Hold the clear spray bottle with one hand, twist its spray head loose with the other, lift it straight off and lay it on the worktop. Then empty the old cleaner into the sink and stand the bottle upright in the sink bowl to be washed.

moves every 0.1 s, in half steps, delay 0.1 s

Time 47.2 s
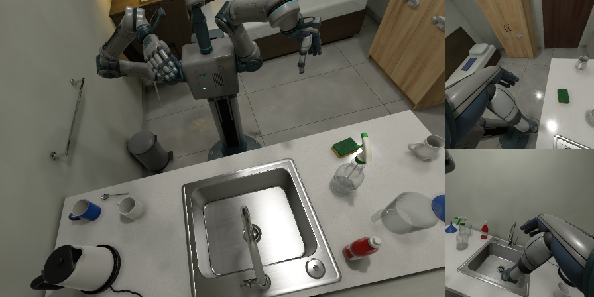C557 R435618411554579469512456411093t515490622i521603619m504605623r487605619l472601598e338645465 L545630409515596474440488421093t515510622i521397619m504395623r487394619l472398598e481618470

hold
R500494500 L500494500
R500480500e500482500 L500480500e500482500
R500464500e500464500 L500464500e500464500
R500456500e500456500 L500454500e500456500
R499458502e500458500 L499456502e500458500
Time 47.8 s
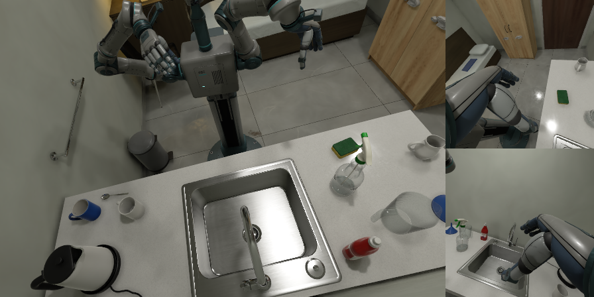C557 R435612410554579469512456411093t515490622i521603619m504605623r487605619l472601598e339641465 L545624409515596474440488421093t515510622i521397619m504395623r487394619l472398598e482614470

R500464500e498462501 L500466500e497458503
R500480500e498476501 L500482500e497474503
hold
hold
hold
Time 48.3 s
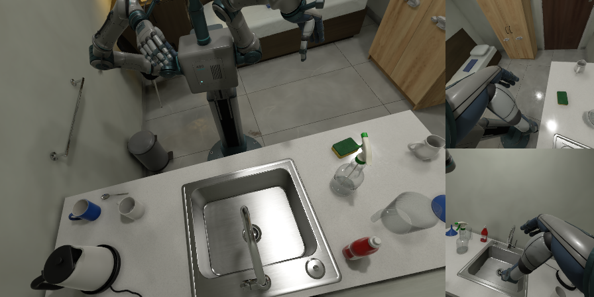C557 R435606411553579469512456411093t515490622i521603619m504605623r487605619l472601598e338633465 L545619410514596474440488421093t515510622i521397619m504395623r487394619l472398598e481606470

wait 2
R500500500t500498500i500503499m500501500
Rt500490498i500511495m500507497r500503498l500501499
Rt498481493i500520488m500512493r500507496l499507496
Rt499478486i500522483m500519486r500522486l498515488
Rt502482485m500518485r500521485l498517485
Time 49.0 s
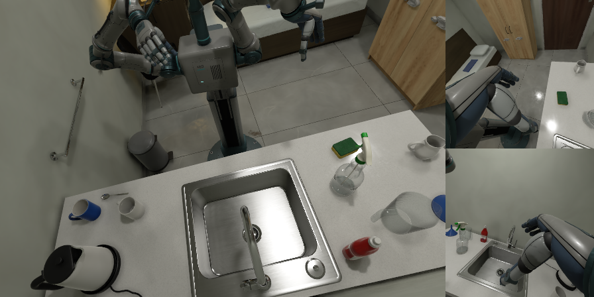C557 R435606411553579469512456411093t514481620i521614614m504611620r487608618l471603597e338633465 L545618409515596474440488421093t515510622i521397619m504395623r487394619l472398598e481606470

Rt501491491i500509490r500518485l498514485
Rt500497494i500503495m500508492
Rt500499498l499504494
Ri500500499l499503496 Lt500499500m500501500r500501500
L507498496503500488500
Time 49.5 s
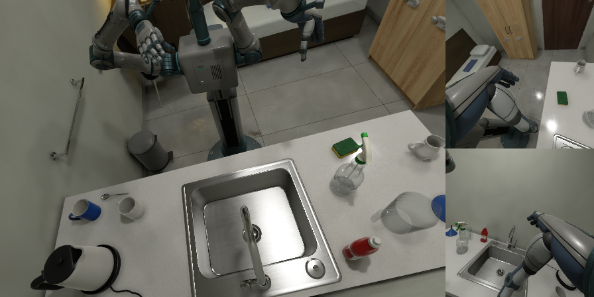C557 R435606411553579469512456411093t515463605i521630599m504631603r487632600l469622579e338633465 L545618409514596474440488421093t515510622i521397619m504395623r487394619l472398598e481606470

L519494491509500476500t500498500i500501500r500502500l500501501e499500498
L528492481514502460500t500495501i500502501m500501500r500501500e504498501
L539488474515506448500t500499500i500501500m500501500r500501500e500500500
L543486467515510442500t500496501i500501501r500501500l500501501e491504495
L547486462513512441500t500501500i500499500m500501500e497502497
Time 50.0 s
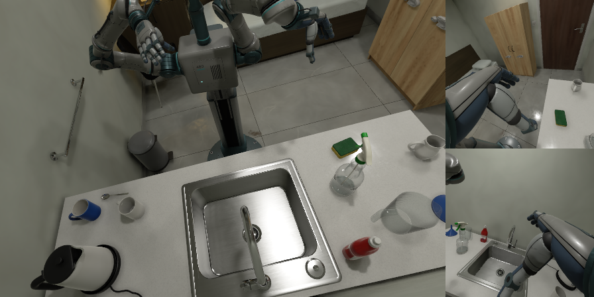C557 R435606411553579469512456411093t515463605i521630599m504632602r487632600l468624576e338633465 L552616406540590482438512423093t515506622i521398620m504396623r488396619l472399599e481606470

L549486454511518441500t500496501i500502501m500502501r500502500l500501501e503500497
L551486448510524445500t500501499i500501500m500501500r500501500e513496500
L551490440507530448500t500494501i500504501m500502500r500502500l500502501e518494501
L553494434505536449500t500502499i500501500m500500499l500501500e520496497
L551498427503542455500t500497500i500502500m500501500r500503500l500502501
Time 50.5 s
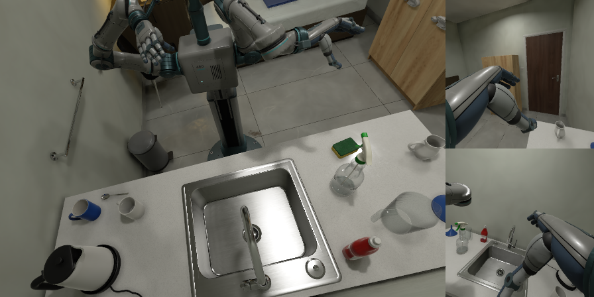C557 R435606411554579469512456411093t515463605i521630599m504632602r487632600l468624576e338633465 L567612393577561479442552438090t515504623i521400620m504398623r488399620l472401600e483606469

L548504422503548461500t500483501i500508502m500504501r500504500l500502501
L545512419500554471500t500497499i500502501m500505500r500503500l500499500
L542520421499558481500t500502499i500503501m500502500
L537524423498562491500t500506498m500503499r500502500l500501501
L531530424499562502500t500498500i500501500m500499500r500503500l500505502
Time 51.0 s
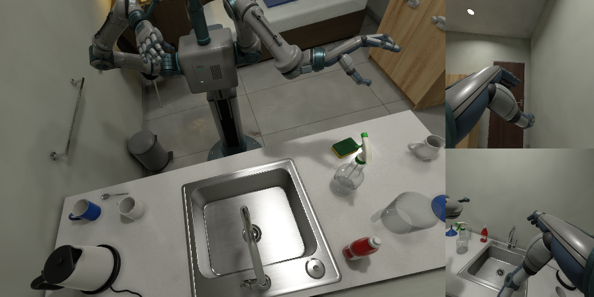C557 R435606410554579469512456411093t515463605i521630599m504632602r487632600l468624576e338633465 L579613370574537444439572466079t515498622i521405621m504403623r488403620l472402600e493605468

L521532429499560510500t499500500i500501500m500501500r500501500l500502501
L513532435499558518500t500499500i500503501m500503500r500502500
L507532442498558527500t500498500i500504501m500502500r500502500l500502501
L501532448499556531500t501500500r500501500l500502501
L496526457500550535500t500498500i500504501m500501500r500503500l500504502
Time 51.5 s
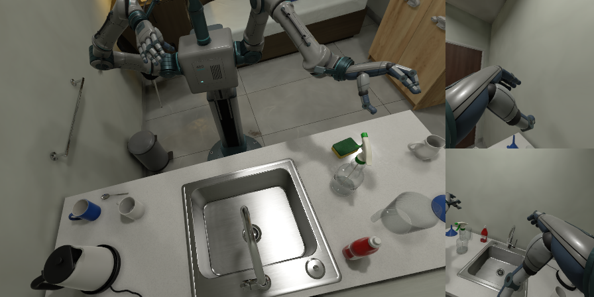C557 R435606410554579469512456411093t515463605i521630599m504632602r487632600l468624576e338633465 L581622350528542414422562505076t515498622i521408622m504405623r488406620l472405602e518606472

L492524464501548540500t500489500i500509501m500504500r500504500l500504502
L487520475504544543500t500496500i500501500m500505500
L486518485505540545500t500497500i500501500m500505500r500504500l500504501
L484516499509538547500m500505500
L483520514517534547500t500493500i500505501m500502500r500504500l500503501
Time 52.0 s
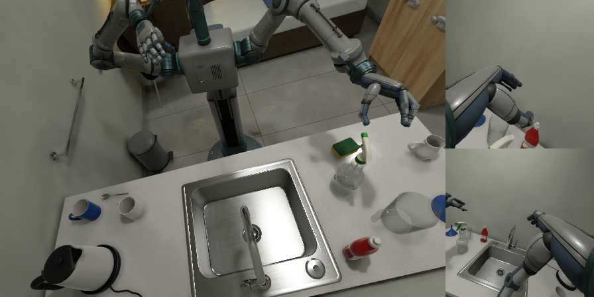C557 R435606410553579469512456411093t515463605i521630599m504632602r487632600l468624576e338633465 L576629341473544414414530542065t515492622i521413623m504410623r488411620l472411604e534613472

L488524532530524540500t500502500i500501500m500501500r500501500l500499500
L495530546541512531500t500495500i500503500m500502500r500505500l500503501
L500532556549496517500t501483498i500509500m500506500
L507532561553482503500t500497500i500501500m500505500r500504500
L513528562550470492500t500501500i500500499m500505500r500503500
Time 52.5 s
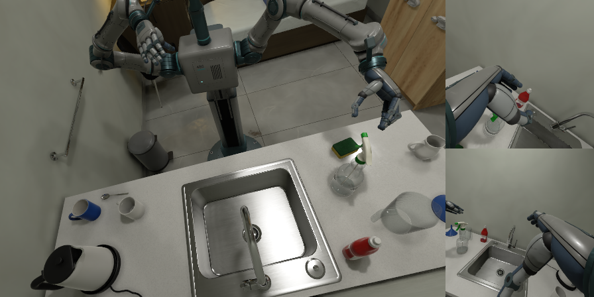C557 R435606411553579469512456411093t515463605i521630599m504632602r487632600l468624576e338633465 L573637351446553435419486556054t515485622i521418623m504414623r488416620l472414605e528611468

L517522561545462482500t499505501i500498500m500505500r500503500
L520518558537458473500t500501500
L524514553529456467500t500494499i500504500r500503500l500504501
L522510540520460468500t501483496i500511499m500504499
L518510524515468471500t500499500i500500499m500501500l501500500
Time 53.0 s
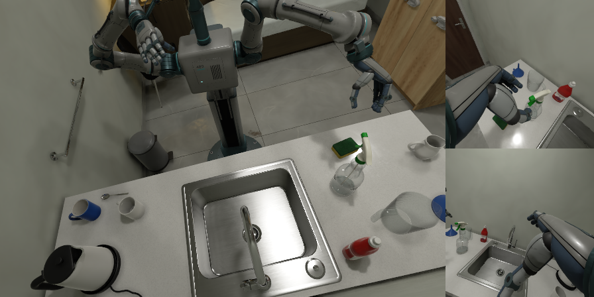C557 R435606411553579469512456411093t515463605i521630599m504632602r487632600l468624576e338633465 L579643368479581446403486518048t515484622i521420623m504421623r488420620l472416606e504608462

L512510510510482480500t500502500i500501500m500501500l500502500
Lt499509501i500496500m500499500
L502502501501498498500t500504501l500503501
Li500499500l500500501
hold
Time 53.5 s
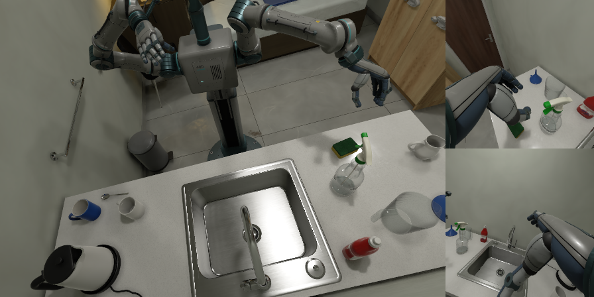C557 R435606410553579469512456411093t515463605i521630599m504632602r487632600l468624576e338633465 L582645371499587450400500502045t515482622i521422623m504422623r488422620l472420606e494611456

L498508485
L497520462i500501500l500501500
L496532436
L494540421m500501500
L494544415
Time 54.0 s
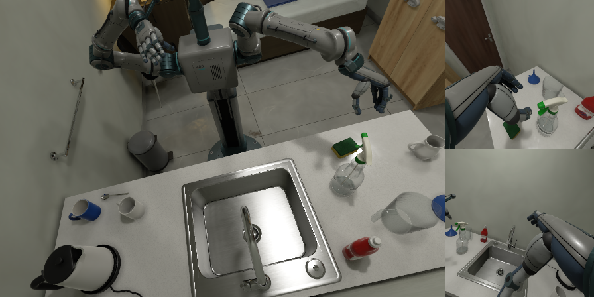C557 R435606411554579469512456411093t515463605i521630599m504632602r487632600l468624576e338633465 L582648364499587450400500502045t515483622i521422623m504422623r488422620l472421607e496614451

L494544415500502500500t500498500i500502500m500502500r500502500l500502500
L494542427t500495499m499500500
L496546443t500499499i500501500m500501500l500502501
L499542460498500499500t500494499i500503500m500501500r500502500
L499534475t500501500i500501500l500506501
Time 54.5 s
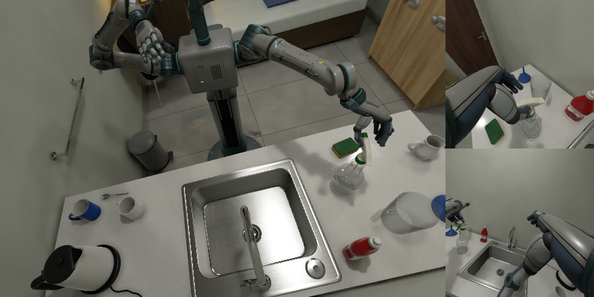C557 R435606410553579469512456411093t515463605i521630599m504632602r487632600l468624576e338633465 L580661344499587451400500503041t515479622i521424623m504423623r488423620l472423607e503626438

L500520487t500497500i500504500m500504500r500505500l500505500
L499508498t500497500i500504500r500506500l500505500
Li500504500m500504500r500506500l500505500
Lt500497500i500504500m500504500r500506500l500507500
L500500500t500497500i500504500m500504500r500506500l500506500
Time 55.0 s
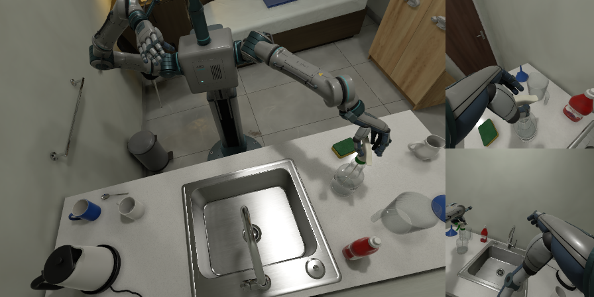C557 R435606411553579469512456411093t515463605i521630599m504632602r487632600l468624576e338633465 L580666340499587450400500503032t515476621i521429623m504428622r488430620l472429608e504629436

Li500504500m500504500r500506500l500506500
Lt500497500i500505500m500504500r500506500l500504500
Lt500496501i500505500m500504501r500506500l500504500
Lt500496500i500505499m500504500r500506500l500504500
Lt499496500i500505499m500505500r500506500l500504500
